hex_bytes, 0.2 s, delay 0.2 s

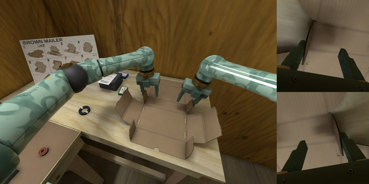R 240 415 380, -15 99 6, 94 17 -31, 64. L 64 416 440, 17 98 -5, 94 -17 -30, 64. Base. Head 16 42. Camera 480, 0 68 74, 100 0 0

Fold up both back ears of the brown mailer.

7FA7E38F48AE8047F96B080381D8F075C8148086BD800800800800800
